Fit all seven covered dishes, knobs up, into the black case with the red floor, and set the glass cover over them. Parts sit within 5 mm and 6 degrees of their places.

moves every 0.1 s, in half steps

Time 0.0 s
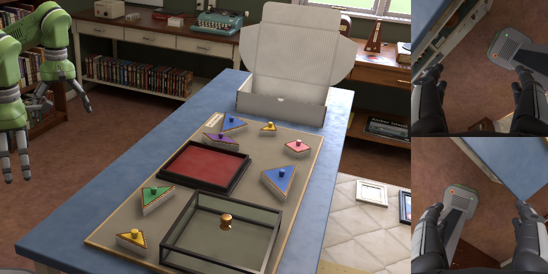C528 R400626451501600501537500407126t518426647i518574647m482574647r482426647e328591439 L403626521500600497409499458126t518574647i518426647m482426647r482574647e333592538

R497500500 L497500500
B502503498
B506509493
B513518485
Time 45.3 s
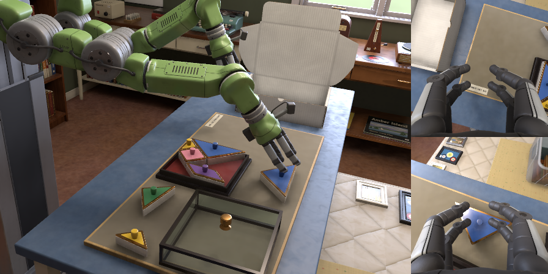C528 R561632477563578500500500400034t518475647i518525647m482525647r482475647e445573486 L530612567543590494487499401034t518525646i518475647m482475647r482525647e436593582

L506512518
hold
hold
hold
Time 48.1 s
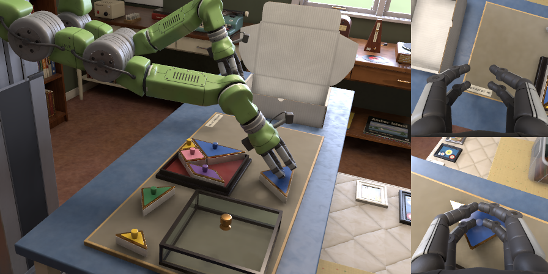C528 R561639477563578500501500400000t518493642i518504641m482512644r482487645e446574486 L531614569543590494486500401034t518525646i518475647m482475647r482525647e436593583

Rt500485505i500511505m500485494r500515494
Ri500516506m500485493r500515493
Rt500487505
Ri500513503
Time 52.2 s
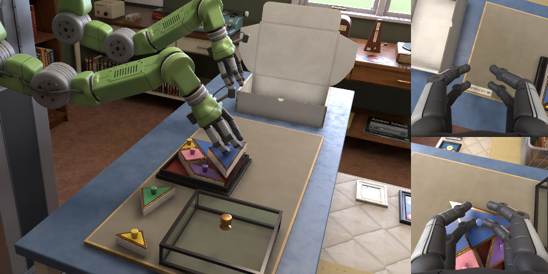C528 R525627485563578495492501400026t518479647i518521647m482512645r482487645e411596493 L531614569543590494486500401034t518525646i518475647m482475647r482525647e436593583

R497502503498502499500
R497506500498502499500
R497510500
R496508499
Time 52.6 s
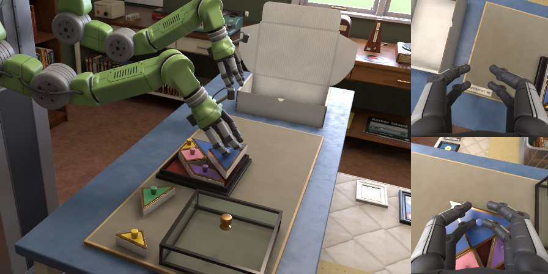C528 R525629485563577494491500400026t518479647i518521647m482512645r482487645e410597493 L531614569543590494486500401034t518525646i518475647m482475647r482525647e436593583

R497508500
R497508500
R498508499
R496508499
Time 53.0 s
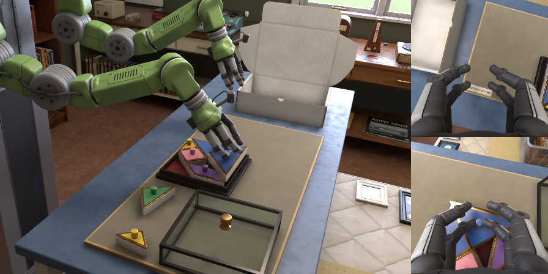C528 R525631485563577494491500400026t518479647i518521647m482512645r482487645e410598493 L531614569543590494486500401034t518525646i518475647m482475647r482525647e436593583

R496508499
R497508500
R498508499
R497508500
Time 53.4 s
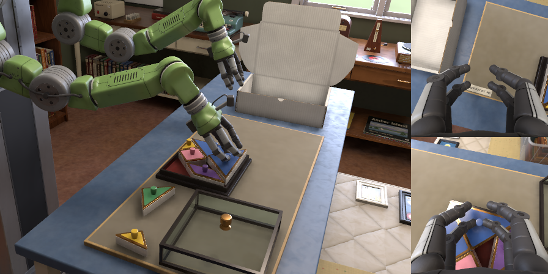C528 R525633485563577494491500400026t518479647i518521647m482512645r482487645e410599493 L531614569543590494486500401034t518525646i518475647m482475647r482525647e436593583

R497508500
R497508500
R498506499
hold
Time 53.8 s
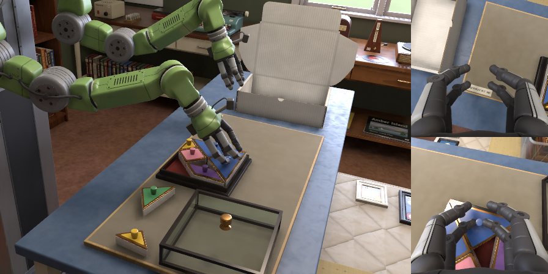C528 R526635485563577494491500400026t518479647i518521647m482512645r482487645e409599493 L531614569543590494486500401034t518525646i518475647m482475647r482525647e436593583

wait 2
R497500500m500492497r500508497
Rm500499500r500501500
Rt500499500i500501500m500501500r500499500
Rt500498500i500502500m500501500r500498500
R497498500t500497500i500503500m500502500r500498500
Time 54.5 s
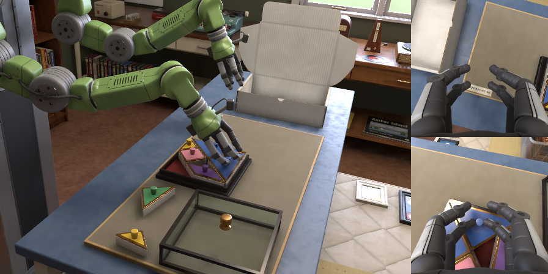C528 R526636485563577494491500400028t518478647i518522647m482514645r482485645e409599493 L531614569543590494486500401034t518525646i518475647m482475647r482525647e436593583

R496494499t500496500i500504500m500502500r500497500
R487478491502504501500m500504500r500497500
R474462481503508503500m500506500r500494500
R452462464503516505500m500507501r500494501
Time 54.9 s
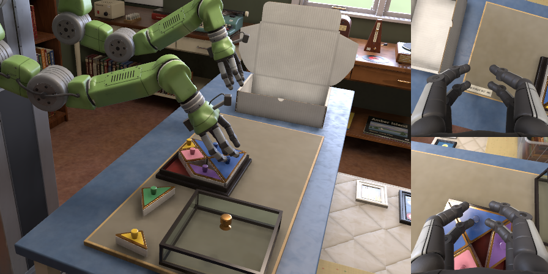C528 R522631482562578492487501401035t518474647i518525647m482519645r482481645e408598493 L531614569543590494486500401034t518525646i518475647m482475647r482525647e436593583

R432474447504522511500m500506501r500495501
R422486438505528512500t500501500m500504501r500496501
R419492435505530512500i500499500m500503501
R419500435504532511500
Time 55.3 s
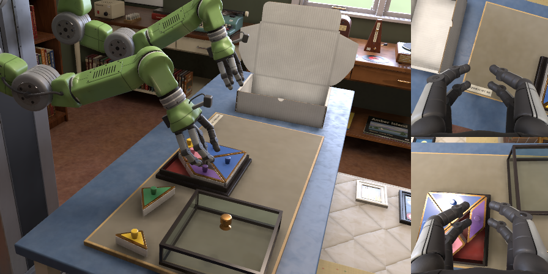C528 R506628469554583484468502405034t518475647i518525647m482524646r482476646e400598491 L531614569543590494486500401034t518525646i518475647m482475647r482525647e436593583

R420500436504532511500
R419502438502532510500
R417502436502532510500
R420508439501532508500
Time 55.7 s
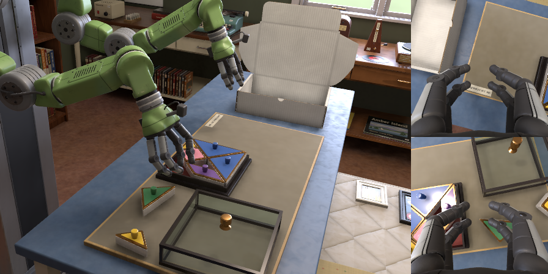C528 R490629456544586475448502415033t518475647i518525647m482525647r482476646e392598490 L531614569543590494486500401034t518525646i518475647m482475647r482525647e436593583

R429510444500528506500r500499500
R446516459499522504500
R464520474500514503500
R484516488
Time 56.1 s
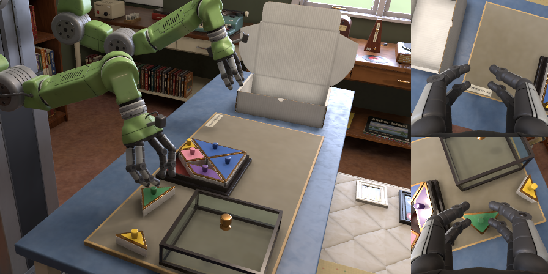C528 R480632449538587470437501423033t518475647i518525647m482525647r482475646e386599490 L531614569543590494486500401034t518525646i518475647m482475647r482525647e436593583

hold
R498498499499500502500
hold
hold
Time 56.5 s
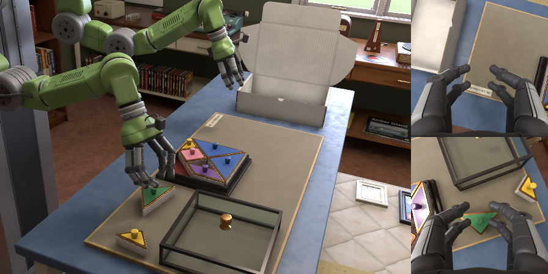C528 R480633448537588469437500423033t518475647i518525647m482525647r482475646e386599490 L531614569543590494486500401034t518525646i518475647m482475647r482525647e436593583

R499514502t500503500i500497500m500497500r500502500
R499526502t500509500i500491500m500491500r500508500
R499530502t500511500i500489500m500489500r500511500
R499524502t500506500i500494500m500495500r500510500
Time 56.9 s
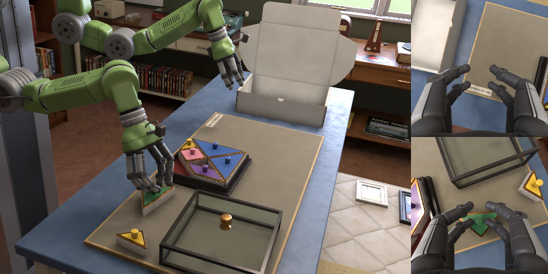C528 R480638448537588469437500423016t518484647i518517647m482516647r482483646e385600491 L531614569543590494486500401034t518525646i518475647m482475647r482525647e436593583

R499514502t500504500i500495500m500495500r500505500
R497504500t500503499i500496499m500496499r500502499
Rt500509497i500488496m500488496r500509497
Rt500501500i500499500m500498500r500502500
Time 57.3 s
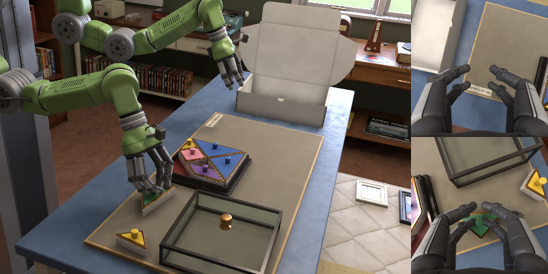C528 R480639448537588469437500423002t518490645i518509645m482513646r482486646e385601491 L531614569543590494486500401034t518525646i518475647m482475647r482525647e436593583

hold
hold
Rt500490501i500507501m500492499r500506500
Rt500491500i500509500m500484493r500516493
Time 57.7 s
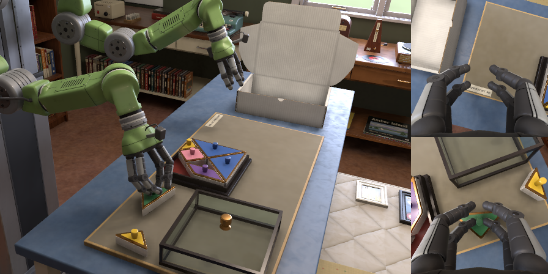C528 R480639449537588469437500423015t518483647i518515647m482513648r482486647e385601491 L531614569543590494486500401034t518525646i518475647m482475647r482525647e436593583

hold
hold
hold
Rm500486494r500514494
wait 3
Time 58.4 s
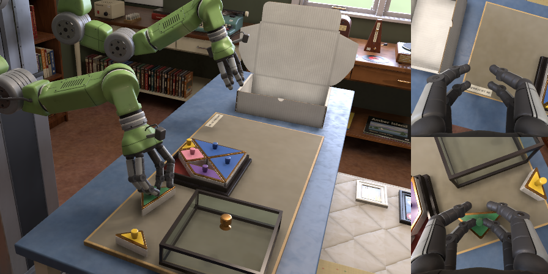C528 R480639448537588469437500423026t518479647i518521647m482512647r482487646e385601491 L531614569543590494486500401034t518525646i518475647m482475647r482525647e436593583

R499478502
R499460504500498500500
R502448510500488500500
R504450520500478500500
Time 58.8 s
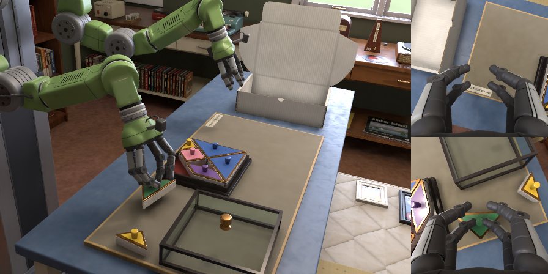C528 R480633449538588471439500421026t518479647i518521647m482513647r482487646e385599490 L531614569543590494486500401034t518525646i518475647m482475647r482525647e436593583

R508456528500470500500
R512466535500466500500
R514476539500464500500
R516482543500462500500
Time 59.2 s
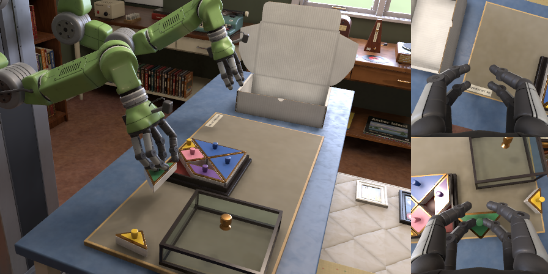C528 R483626455543587478456500410026t518479647i518521647m482513647r482487646e386597490 L531614569543590494486500401034t518525646i518475647m482475647r482525647e436593583

R515490544500462500500
R513494546500464500500
R515496547500464500500
R516496546501464498500
